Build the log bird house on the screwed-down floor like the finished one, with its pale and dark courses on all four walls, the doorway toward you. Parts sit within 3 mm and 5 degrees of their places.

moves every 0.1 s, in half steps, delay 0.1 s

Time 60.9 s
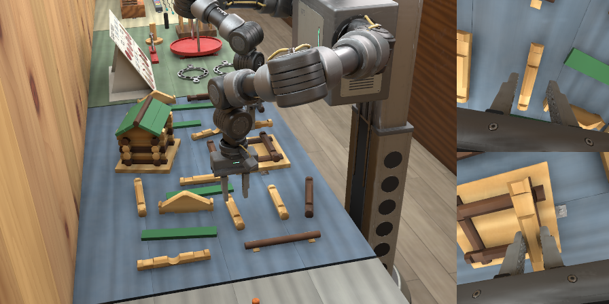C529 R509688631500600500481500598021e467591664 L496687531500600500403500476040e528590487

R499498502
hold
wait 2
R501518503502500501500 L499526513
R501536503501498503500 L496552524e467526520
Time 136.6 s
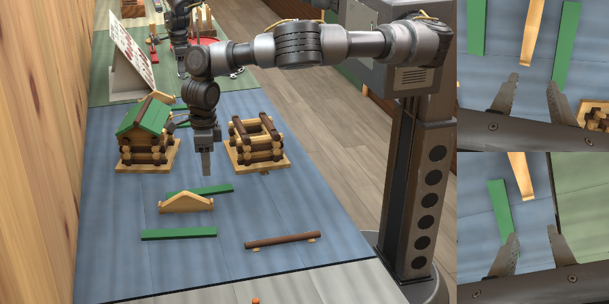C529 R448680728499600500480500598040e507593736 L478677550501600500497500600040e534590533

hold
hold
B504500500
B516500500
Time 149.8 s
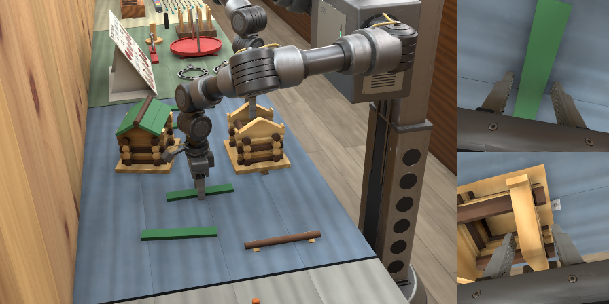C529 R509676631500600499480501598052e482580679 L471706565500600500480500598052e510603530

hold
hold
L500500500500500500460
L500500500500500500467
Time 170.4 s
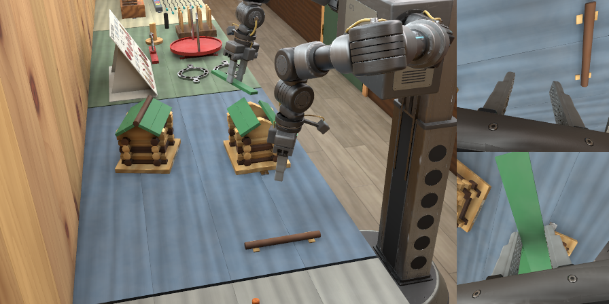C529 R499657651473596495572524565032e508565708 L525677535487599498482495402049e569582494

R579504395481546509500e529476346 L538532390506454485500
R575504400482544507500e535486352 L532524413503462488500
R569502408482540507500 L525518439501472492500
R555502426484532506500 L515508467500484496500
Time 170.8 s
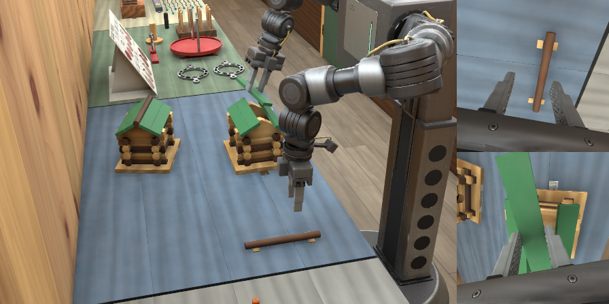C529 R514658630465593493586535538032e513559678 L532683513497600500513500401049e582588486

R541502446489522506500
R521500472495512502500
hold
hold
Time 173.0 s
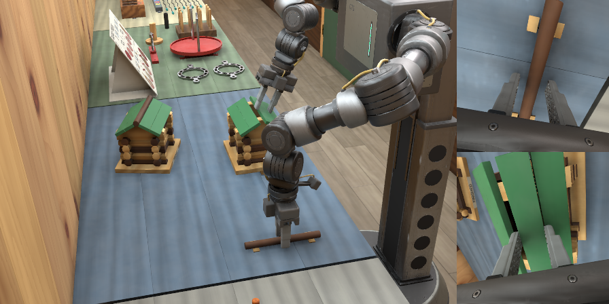C529 R518667617460591492589541520032e516567660 L524705507500600500519500402036e572602489

hold
hold
hold
hold
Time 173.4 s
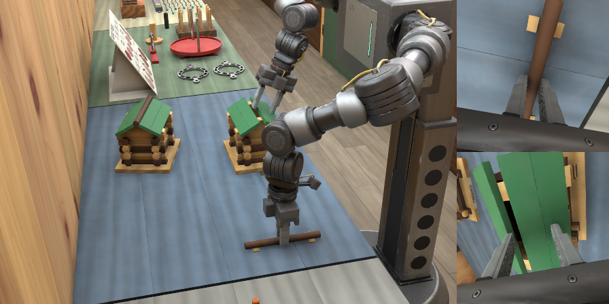C529 R518667617460591493589541519049e516567660 L524705507500600500519500402016e572602489

R502496501 L500496500
R507484505 L499480502
R511468516501500498500 L499458508500502500500
R507462543501500492500 L497436531500512500500
R500464574503500484500 L496426559498524499500
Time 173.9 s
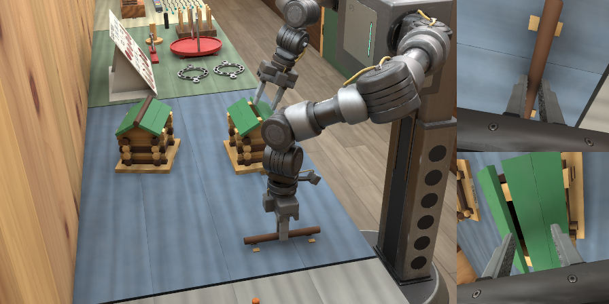C529 R519663619461592493590540519049e517565661 L524700508500600500518500402016e572600489

R487478604504500476500e463482637 L490424592498536499500e465450524
R477490621504500471500e463496658 L485430612498544499500e453448536
R473498626505500469500e469508670 L486434621501550498500e445450546
R475498625505500469500e480516668 L487436623501550498500e442452553
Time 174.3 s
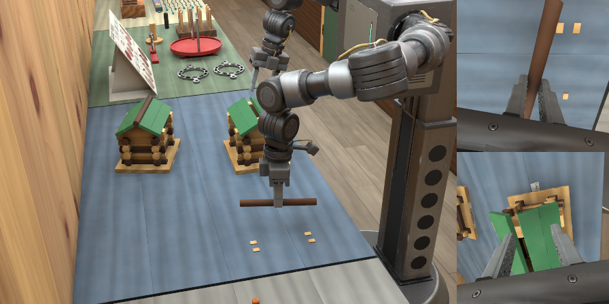C529 R517659639476597495595525520049e511561684 L522686526500600499493499400016e568591493

R479498617506500472500e496518651 L489436620501550498500e441452559
R481496607505500474500 L488436621500550500500e440448565
R483496587505500478500 L488436621500550500500
R487498564505500485500 L485436622500550500500
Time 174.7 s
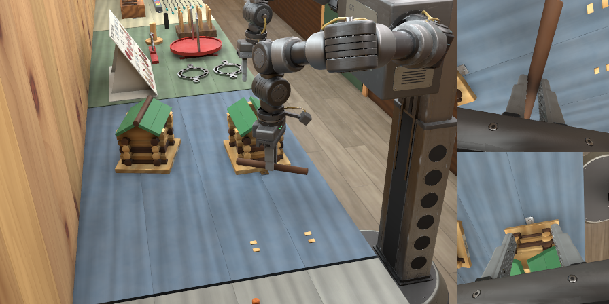C529 R513659661494600498598506521049e510564715 L519673549500600499460499408016e556582504

R492500534504500491500 L486438621501550498500
R497500512 L486440621503550499500e451452590
R500498500 L487452623503552499500e453458595
L486462630502554501500e452466608
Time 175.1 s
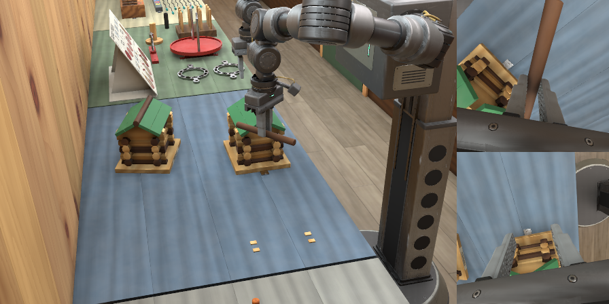C529 R511659667500600500598500521049e511566724 L517661573500600500432500426016e546573520

L486476636500556500500e453474615
L485480638500556500500e459478622
L486486631500552500500e467484614
L487486619502548501500e476488609
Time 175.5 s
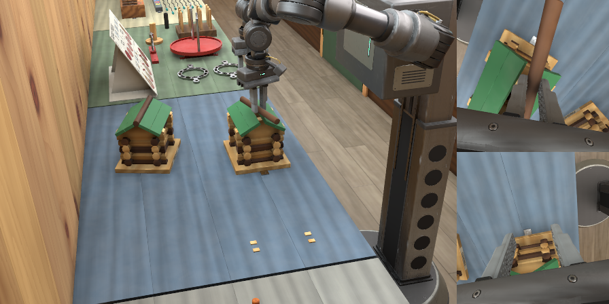C529 R511659667500600500598500521049e511565724 L514657599500600499410500456016e537567542

L489488594502538501500
L494492567502530501500
L497496536
L498498514500506500500
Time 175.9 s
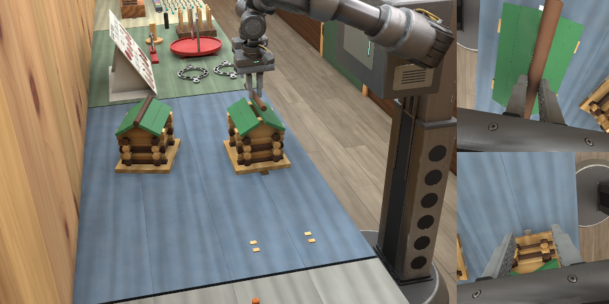C529 R511659667500600500598500521049e511565723 L513655616500600500402500480016e533565560

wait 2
L501500498
hold
L501502498
L501516498
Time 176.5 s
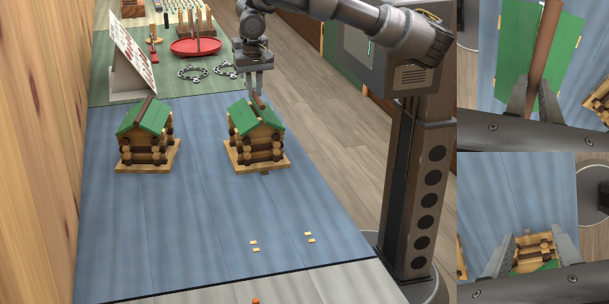C529 R511659667500600500598500521049e511565723 L512655617500600500402500480016e533565562

L501532498
L501542498
L500538500
L500530500
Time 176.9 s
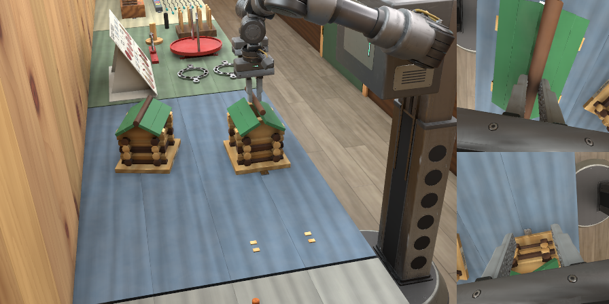C529 R511659667500600500598500521049e511565724 L512660616500600500402500480016e532568562

L502522501
L501512498
hold
hold
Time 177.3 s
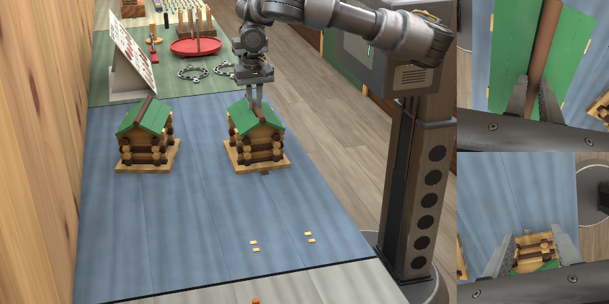C529 R511659667500600500598500521049e511565724 L512664616500600500402500480016e530571562

hold
R500500500500500500540 L502500501500502500540
R500500500500500500540 L502500501500502500540
R500500500500500500540 L502500501500500500540
R502500501500500500540 L500498500500500500540
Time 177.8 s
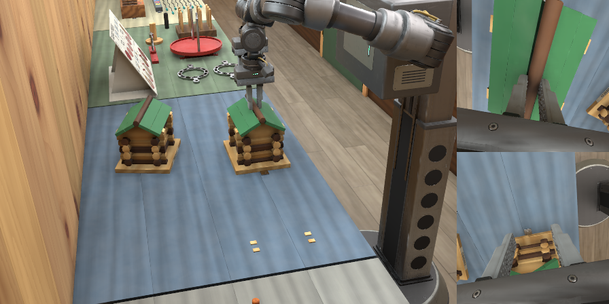C529 R511659667500600500598500521052e511565724 L512665616500600500402500481017e530572562

R502500501500500500540 L500498500500500500540
R500500500500500500529 L500500500500500500540
L500500500500500500540
L500500500500500500535
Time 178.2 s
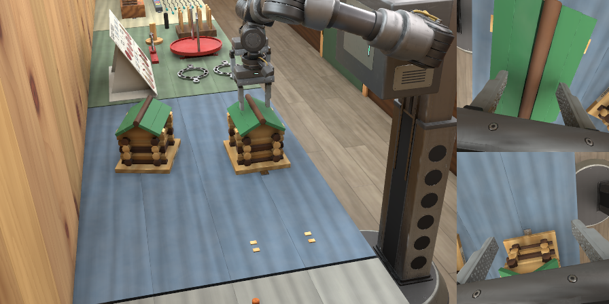C529 R511659667500600500598500521109e511565724 L512664616500600500402500481075e530571562

hold
hold
L501496498
L502482496
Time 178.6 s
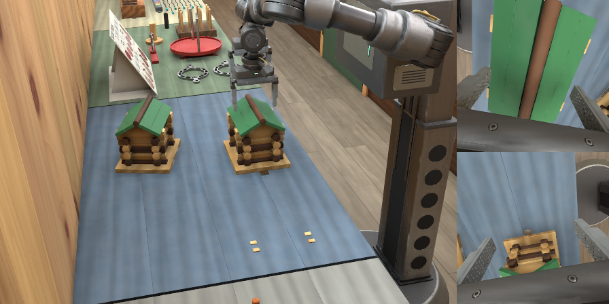C529 R511659667500600500598500521110e511565724 L512664616500600500402500481110e530572562

L503462488
L508446462e523458462
L514438434e534450434
L518442410e542454411
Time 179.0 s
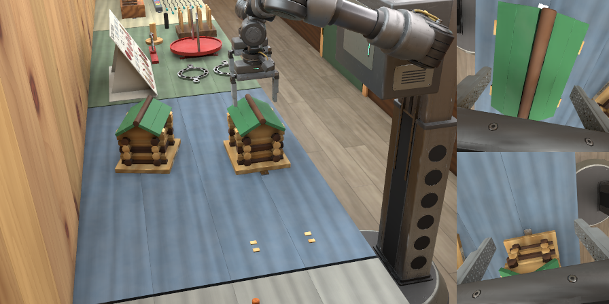C529 R511659667500600500598500521110e511565724 L513658614500600499402500481110e532567559

L520450400e545464404
L519464412500500500500e541476418
L515476437e532482442
L508486466
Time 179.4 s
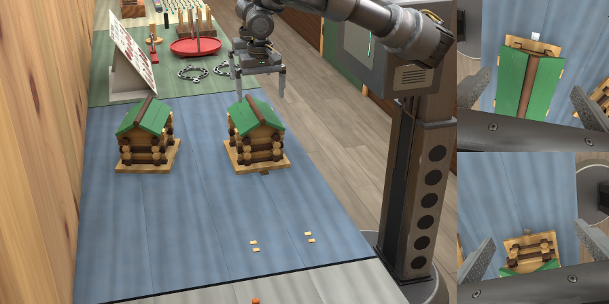C529 R511659667500600500598500521110e511565724 L516649596500600500402500481110e540560542

hold
hold
hold
hold
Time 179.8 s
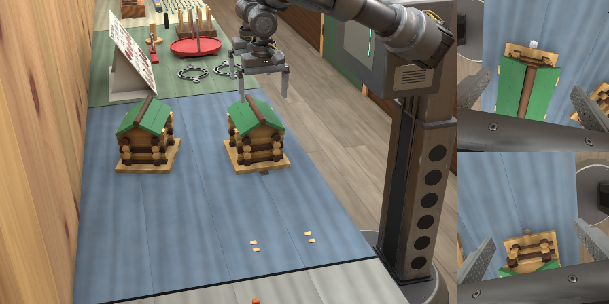C529 R511659667500600500598500521110e511565724 L518647592500600500402500481110e543558538

hold
L500500500
hold
hold
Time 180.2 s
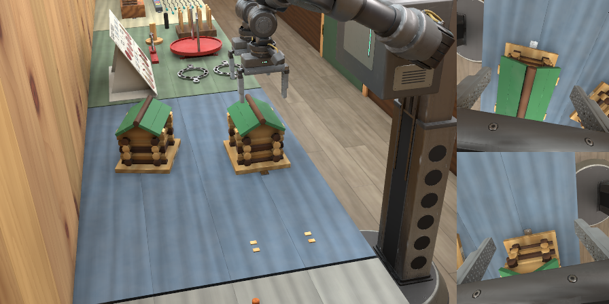C529 R511659667500600500598500521110e511565724 L517647592500600500402500481110e543558539

hold
hold
hold
hold
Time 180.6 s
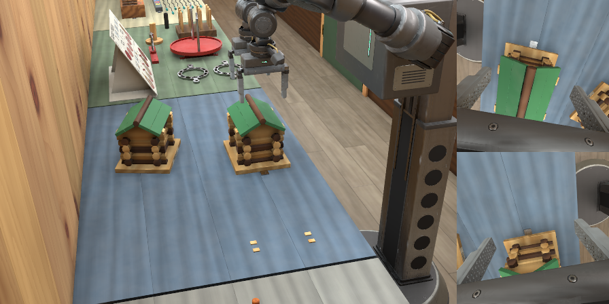C529 R511659667500600500598500521110e511565724 L517647592500600500402500481110e543558539

hold
hold
hold
hold
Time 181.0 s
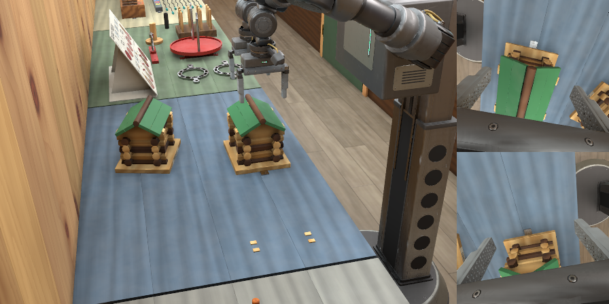C529 R511659667500600500598500521110e511565724 L517647592500600500402500481110e543558539

done
